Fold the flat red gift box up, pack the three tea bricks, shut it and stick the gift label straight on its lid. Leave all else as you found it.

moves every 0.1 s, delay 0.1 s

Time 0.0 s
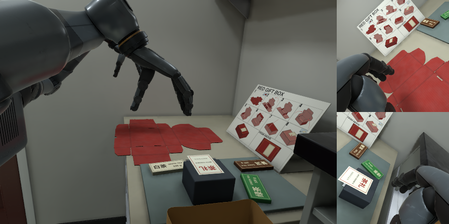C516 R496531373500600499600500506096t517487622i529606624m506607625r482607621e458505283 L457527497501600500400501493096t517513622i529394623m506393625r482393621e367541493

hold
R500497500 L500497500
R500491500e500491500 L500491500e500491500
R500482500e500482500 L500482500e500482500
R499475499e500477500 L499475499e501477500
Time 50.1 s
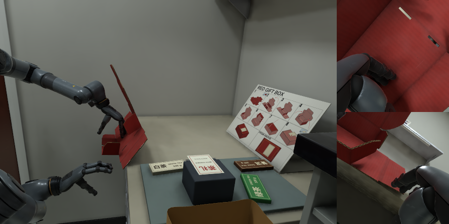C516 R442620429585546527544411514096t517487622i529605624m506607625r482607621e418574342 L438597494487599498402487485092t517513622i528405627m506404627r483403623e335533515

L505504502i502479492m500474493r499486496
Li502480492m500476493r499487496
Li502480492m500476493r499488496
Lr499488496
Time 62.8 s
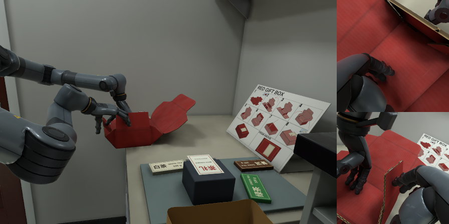C516 R446577461514593535585471544096t517487622i529608623m506607625r482607621e442550346 L445591495457590489411456487096t516510622i529396624m506395624r482396621e355535514

Lm500497502
Ri500499500
hold
Lm500497501
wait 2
Ri500498501
hold
Ri500497501
Ri500496501
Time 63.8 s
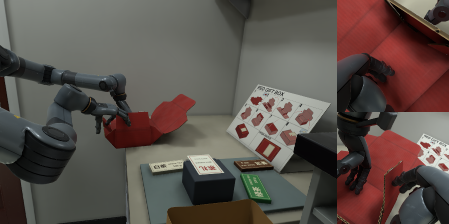C516 R446577461514593535585470543096t517487622i529607623m506607625r482607621e442550347 L446591495458590489411456487096t516510622i529396624m506395625r482396621e355535514

R506500494500500502500i500495501 L494505498t501502499i500498499m500495500r500498500
R517499477501499506500i500495501 L493491498t501503499m500494500r500497500
R527497463503498509500i499494502e504493450 L490480496499497502500
R529495458504498510500i499494502e502489445 L485474492504491496500m500501500
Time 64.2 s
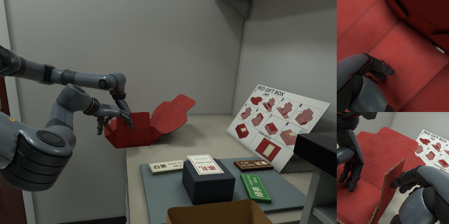C516 R452577453507593537587476544096t517487622i529601624m506607625r482607621e442549335 L443587495456589487412455486096t517512622i529394623m506390625r482393621e353533515

R528493457503498510500i500499501e499486447 L478479488507488490500m500503500
R527494459503498510500i501506499e496484450 L475488487508489486500
R532494468503498512500i501508498e497479459 L477499490507493485500
R542492482502499515500e503475478 L482513492505497486500m500501500
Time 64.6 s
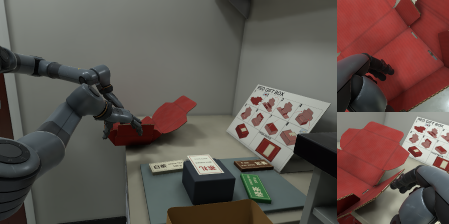C516 R461574437494591541588486545096t517487622i529603625m506607625r482607621e441544318 L435581491473596491409472470096t517513621i529394623m506392625r482393621e341526517

R549489491502499518500e509471493 L489521494503500490500
R551488495502499519500 L496524498
R548492499502500519500 L501523501500500499500
R542500507500501520500 L504518502
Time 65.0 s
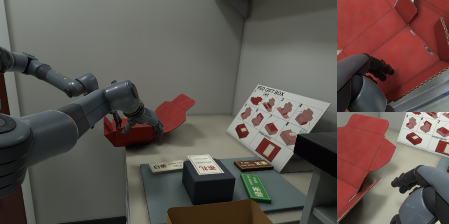C516 R483569432467583545588510546096t517487622i529606624m506607625r482607621e445531314 L432591489485599494407484468096t517513621i529394623m506393625r482393621e331525516

R535512516498502523500 L504512501
R530522525497503524500 L503506501
R524526528496503522500
R518522524496503518500
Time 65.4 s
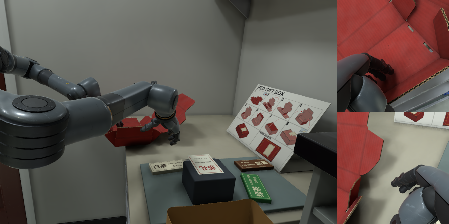C516 R496576441442568545581540543096t517487622i529606624m506607625r482607621e450531335 L433594490485599494407484468096t517513621i529394623m506393625r482393621e332528516

R514518519496503514500
R514516516497502512500
R509513511498502509500 L499500499
hold
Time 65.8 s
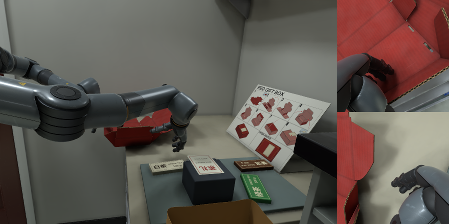C516 R501582448431557545572556540096t517487622i529606624m506607625r482607621e448530357 L433594490485599494407484468096t517513621i529394623m506393625r482393621e332528516

R502502500499501500500
hold
hold
R501501499500500500500
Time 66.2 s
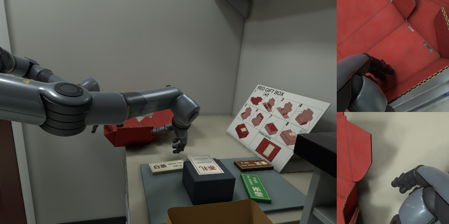C516 R502583448431557545573557539096t517487622i529606624m506607625r482607621e448530358 L433594490485599494407484468096t517513621i529394623m506393625r482393621e332528516

R500501500
R500500500
hold
hold
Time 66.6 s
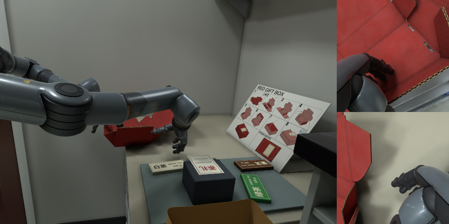C516 R502583448431557545572557539096t517487622i529606624m506607625r482607621e448530358 L433594490485599494407484468096t517513621i529394623m506393625r482393621e332528516

hold
hold
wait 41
L506499506501503499500
L512498512502506498500
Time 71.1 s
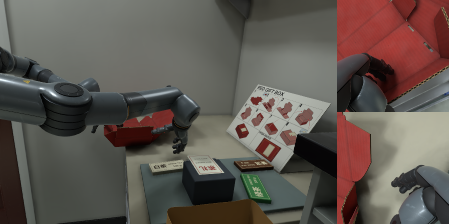C516 R502583448431557545572557539096t517487622i529606624m506607625r482607621e448530358 L433594490485599494407484468096t517513621i529394623m506393625r482393621e332528516

L514498512501505499500
L513499509
L512500507
L511501507
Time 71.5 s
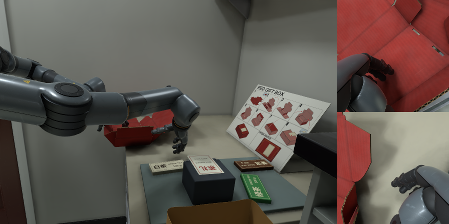C516 R502583448431557545572557539096t517487622i529606624m506607625r482607621e448530358 L440594495486599496405486473096t517513621i529394623m506393625r482393621e336530516

L507505505
L503510502
L501512500
L500514500t499499501
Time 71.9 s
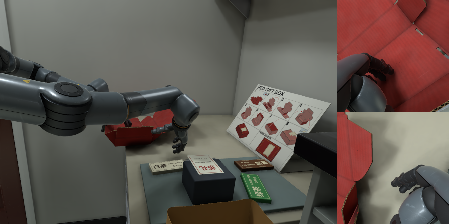C516 R502583448431557545572557539096t517487622i529606624m506607625r482607621e448530358 L442595496487599497405487473096t517514621i529394623m506394624r482393621e338532515

L499514500
L499514501t500497501
Lt501494502m500499501
Lt501493502
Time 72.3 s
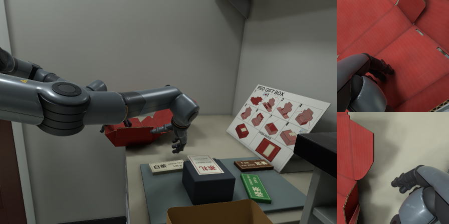C516 R501582447431557545573557539096t517487622i529606624m506607625r482607621e448530358 L442596496489599498404489473096t516518620i529394623m506394624r482393621e337534515

Lt501493502m500498501
Lt501493502
Lt501494502
L500513501t501494502m500498502
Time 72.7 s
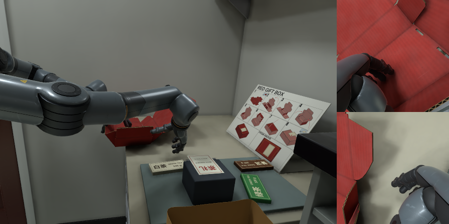C516 R501582447431557545573557539096t517487622i529606624m506607625r482607621e448530358 L442596496490599498404490473096t517513621i529394623m506394624r482393621e337534515

Lt501493502
Lt501492502m500497502
hold
Lt501496501
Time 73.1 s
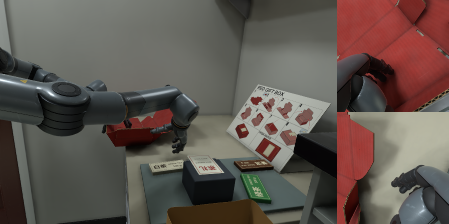C516 R501582447431557545573557539096t517487622i529606624m506607625r482607621e448530358 L443596496490600499404490473096t517509622i529394623m506396625r482393621e337534515

Lt500499500m500494500
hold
Lm500493499
Lt501499500m500492499
hold
Lt501500500m500492500
Lm500491500
hold
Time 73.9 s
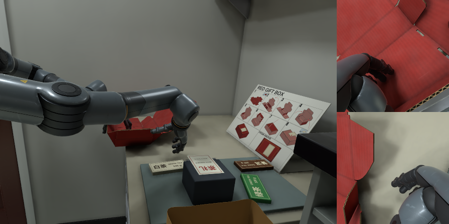C516 R501582447431557545573557539096t517487622i529606624m506607625r482607621e448530358 L443596496491600499404491473096t517509622i529394623m506395625r482393621e337534515

Lm500490499
hold
Lm500489499
hold
Lm500489499
Lm500488499
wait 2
Lm500487499
hold
Lm500487498
hold
Lm500486497
Lt500501500
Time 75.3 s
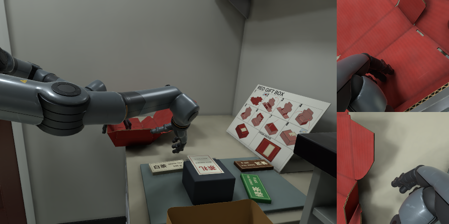C516 R501582447431557545573557539096t517487622i529606624m506607625r482607621e448530358 L442596496491600499404491473096t518508622i529394623m506391624r482393621e337534515

Lt499504500
Lm500495500
Lm500500501
Lt500501500m500502502
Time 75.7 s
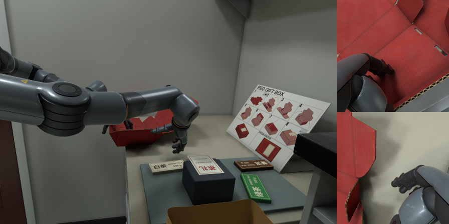C516 R501582447431557545573557539096t517487622i529606624m506607625r482607621e448530358 L443596496491600498404491473096t517512622i529394623m506383622r482393621e337534515

Lm500504502
R501503503499501500500 Lm500506503
R498505509498505500500 L498511501m500507503
R493508516499509500500 Lm500508503
R492507520505511503500 Lm500510503
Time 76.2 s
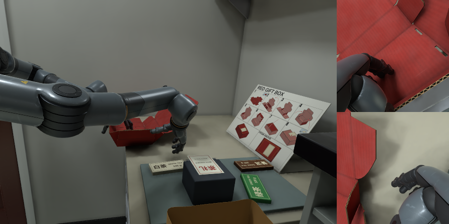C516 R500583450434558547574557534096t517487622i529606624m506607625r482607621e448531357 L443596496491600498404491473096t517513622i529394623m506385623r482393621e337534515

R492504521511512507500 Lm500511503
R494501521515513509500e497516489 Lm500513503
R494501521516514509500e496517490 Lm500514503
R493502522515511510500e493517497 Lm500515503
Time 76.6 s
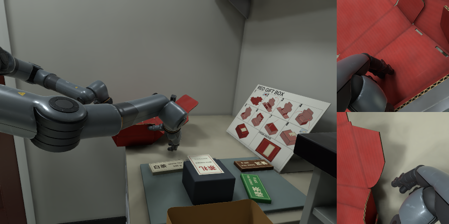C516 R497584460441540570575558531096t517487622i529606624m506607625r482607621e447538352 L443596496491600498404491474096t517514622i529394623m506386623r482393621e337534515

R493502522513508510500 L495511501498501505500m500516504
R493503523512505510500 L495511504498508505500t501499500m500517504
R494502524511504510500 L494511508498516505500m500517504
R493502524510503510500 L494511510498520506500m500517504
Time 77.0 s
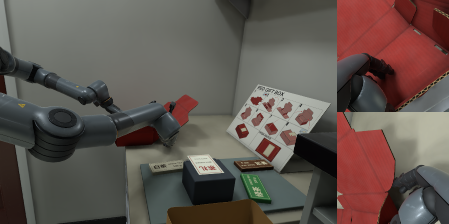C516 R494584469443520580570562535096t517487622i529606624m506607625r482607621e444543355 L444596498491600500402491482096t518513622i529394623m506389624r482393621e337533515

R492502522510502508500 L494512511498521506500t498499500m500517503
R490500514507501501500 L494512511498521505500t497499500
R488497505504501495500 L493512511498521505500
R487495500504501491500 L493512511498521506500t498499500m500515503
